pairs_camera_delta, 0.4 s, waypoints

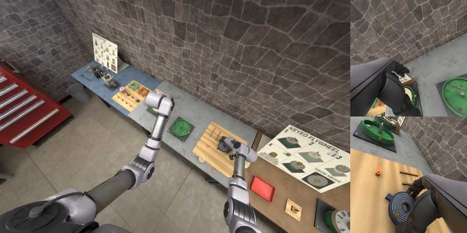R 370 224 881, 0 48 88, -29 -84 46, 72, tips 14 2 125, 24 89 125, 5 88 125, -11 40 62, -27 38 57. L -47 -64 780, 0 48 88, -36 82 -45, 96, tips 15 12 123, 26 -105 124, 5 -106 125, -16 -106 122, -40 -102 103. Base. Camera 897, 0 -48 -88

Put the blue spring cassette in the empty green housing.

R: position x=+0 y=-29 z=-53 grip=-16 thumb thumb_x=+3 thumb_y=+32 thumb_z=-2 index index_x=-1 index_y=-16 index_z=-1 middle middle_x=+0 middle_y=-14 middle_z=-2 ring ring_x=+0 ring_y=+1 ring_z=-4 little little_x=+0 little_y=+1 little_z=-3 | L: position x=+0 y=+0 z=+0 | base forward=+0 left=+1 turn_left=+0.0
